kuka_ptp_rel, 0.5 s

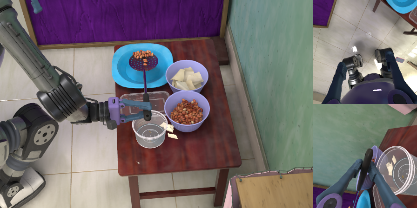R joints -1 50 -66 79 -55 -88 49, 327 -532 124, 71 -70 -6, -12 -4 -99, 13. L joints 65 9 -89 111 66 -96 101, 307 -27 314, 0 0 -100, 0 -100 0, 100. Torso joints 41. Camera -345 -1166 1271, 48 42 -77, 65 -76 -2

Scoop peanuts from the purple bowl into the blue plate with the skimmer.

R: PTP_REL {A1 2.59, A2 0.34, A3 -0.81, A4 4.47, A5 2.15, A6 -1.76, A7 -18.52}
R: GRIP(0.3)
